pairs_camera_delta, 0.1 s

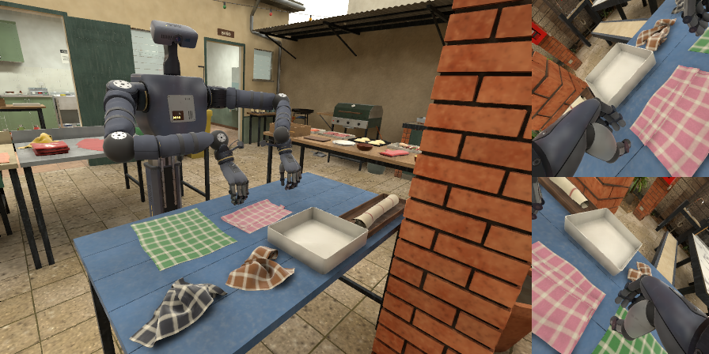R -109 79 995, -14 91 40, 77 35 -53, 23, tips 15 28 124, 21 66 125, 4 67 125, -13 67 122, -28 69 110. L 85 35 1177, -11 90 42, -48 -42 77, 23, tips 15 -29 124, 21 -66 125, 4 -67 125, -13 -67 121, -27 -69 109. Base. Camera 529, 4 -95 -32

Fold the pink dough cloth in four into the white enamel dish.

R: position x=-8 y=+5 z=+16 rotation rx=-1.1 ry=-0.1 rz=-1.5 grip=-1 thumb thumb_x=+0 thumb_y=-1 thumb_z=+1 index index_x=+0 index_y=+1 index_z=+0 middle middle_x=+0 middle_y=-1 middle_z=+0 ring ring_x=+0 ring_y=+0 ring_z=+0 little little_x=+0 little_y=+0 little_z=+0 | L: position x=-15 y=+4 z=+12 rotation rx=-1.1 ry=-1.2 rz=-1.5 grip=+1 thumb thumb_x=+0 thumb_y=+1 thumb_z=+0 index index_x=+0 index_y=+0 index_z=+1 middle middle_x=+0 middle_y=+0 middle_z=+0 ring ring_x=+0 ring_y=+0 ring_z=+0 little little_x=+0 little_y=+0 little_z=+0 | base forward=+0 left=+0 turn_left=+0.0
